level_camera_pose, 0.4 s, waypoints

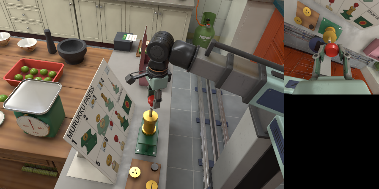R 74 573 560, 0 100 0, -34 0 94, 40. Base. Camera 826, 4 70 72, 100 -5 0
R518643390500600500466500594040 B500500500

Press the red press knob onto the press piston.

R517644388500600500466500594001
